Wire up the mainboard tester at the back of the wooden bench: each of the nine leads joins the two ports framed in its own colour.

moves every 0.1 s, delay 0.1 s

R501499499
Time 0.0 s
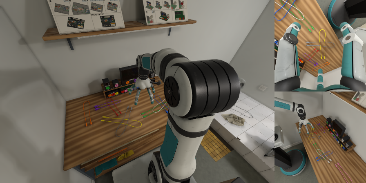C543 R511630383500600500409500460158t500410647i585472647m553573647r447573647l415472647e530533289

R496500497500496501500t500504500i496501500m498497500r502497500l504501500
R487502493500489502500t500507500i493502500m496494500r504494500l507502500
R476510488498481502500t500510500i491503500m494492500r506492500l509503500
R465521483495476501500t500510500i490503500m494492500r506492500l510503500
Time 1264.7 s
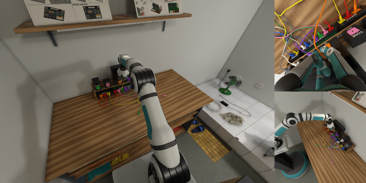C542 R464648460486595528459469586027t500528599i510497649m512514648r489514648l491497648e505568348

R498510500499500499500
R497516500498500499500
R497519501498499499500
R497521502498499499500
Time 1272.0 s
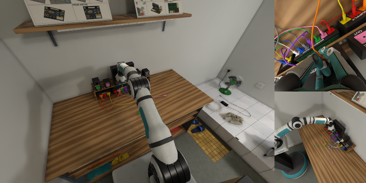C542 R457666467485594530459467585028t500528600i506498645m508514646r485515648l486498649e501583355

hold
hold
R501499500501500500500
R501499501502500500500
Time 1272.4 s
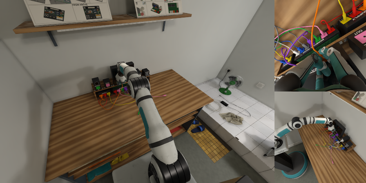C543 R462669462485594530459467585027t500528600i506498645m508514646r486515649l486499649e506586350

R501499501502500501500
R501499501502500502500m503498501r507497496
R500499501503500502500m504498502r510495494
R500498502504500501500m505498501r513494492
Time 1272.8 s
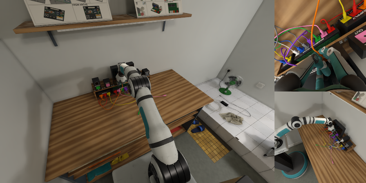C542 R457666467485594532459465584027t500528600i506498645m509514646r487515649l487499649e501581354

R499498502504500501500m502498500r516493490l506505496
R499498502503499502500m499500499r517493490l505506497
Ri491505494m497501499r517493491l503506497
hold
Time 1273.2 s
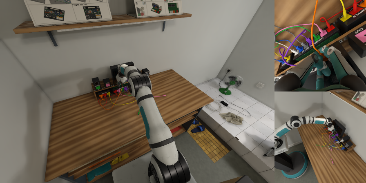C542 R457666468483592536460460582025t500528600i509496647m513512647r490513645l488499648e502578353

R499497500501500500500
Rm494502499r500501502
Rm492503499r500502504
Rm490504498r502502503
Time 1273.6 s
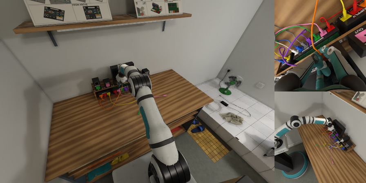C542 R457666467483592536460460582025t500528600i509496646m511513647r489513646l487500648e502578353

Ri492505495m490503498r504502502l506504496
Ri494505496m491502498r508500499l507504496
Rm493500498r512498496l508503496
R500498502501500501500
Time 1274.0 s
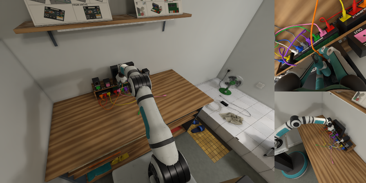C542 R457666467483592536460460582027t500528600i507497645m509514647r487515650l485501649e502578353

R499497503502500501500
R498497503502500502500
R498496503503500502500
R499496504m501499500r505499495
